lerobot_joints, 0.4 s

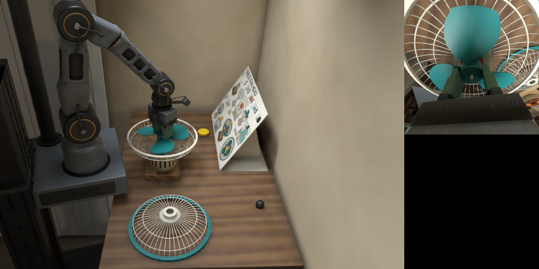R joints -7 -1 141 0 40 -22, 334 34 180, 1 0 -100, 48 -88 0, 42. Torso joints 543. Base. Camera 96 -1012 901, 29 77 -56, 95 -32 5
{"j1.pos": -7.0, "j2.pos": -1.4, "j3.pos": 140.8, "j4.pos": 0.0, "j5.pos": 40.2, "j6.pos": -21.7, "grip.pos": 45, "t1.pos": 542.7, "forward.pos": 0.0, "left.pos": 0.0, "turn_left.pos": 0.0}

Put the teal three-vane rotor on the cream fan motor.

{"j1.pos": -7.0, "j2.pos": -1.0, "j3.pos": 141.0, "j4.pos": 0.1, "j5.pos": 39.7, "j6.pos": -21.7, "grip.pos": 38, "t1.pos": 542.6, "forward.pos": 0.0, "left.pos": 0.0, "turn_left.pos": 0.0}
